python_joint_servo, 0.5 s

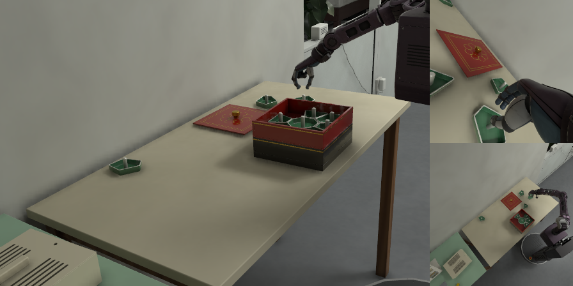R joints 96 44 -123 76 100 -23 4, 621 -215 84, 4 3 -100, 90 44 5, 19, tips 13 23 104, 20 55 105, 5 55 106, -8 34 55, -18 33 50. Torso joints 647. Base. Camera -498 1273 673, 68 -62 -40, -70 -71 -8
arm.servo_j([1.683, 0.763, -2.155, 1.327, 1.751, -0.410, 0.064])
arm.gripper.move(0.019)
arm.move_thumb(0.013, 0.023, 0.104)
arm.move_index(0.020, 0.055, 0.105)
arm.move_middle(0.005, 0.055, 0.106)
arm.move_ring(-0.008, 0.034, 0.055)
arm.move_little(-0.018, 0.033, 0.050)
torso.move(0.647)
base.move(0.000, 0.000, 0.000)

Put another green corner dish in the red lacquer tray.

arm.servo_j([1.627, 0.750, -2.158, 1.247, 1.687, -0.370, 0.160])
arm.gripper.move(0.020)
